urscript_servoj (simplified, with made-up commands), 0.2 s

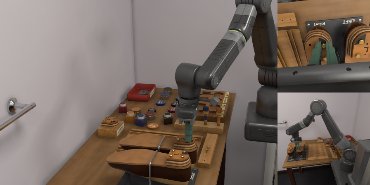R joints -66 44 74 0 62 66, 343 484 174, 0 0 -100, 0 100 0, 9. Torso joints 489. Base. Camera 128 1652 783, 30 -89 -35, -95 -30 -4
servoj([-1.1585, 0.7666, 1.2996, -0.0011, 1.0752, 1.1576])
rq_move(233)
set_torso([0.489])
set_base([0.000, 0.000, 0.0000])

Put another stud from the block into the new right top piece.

servoj([-1.1582, 0.7694, 1.3052, -0.0011, 1.0659, 1.1573])
rq_move(254)
set_base([0.000, 0.000, -0.0001])
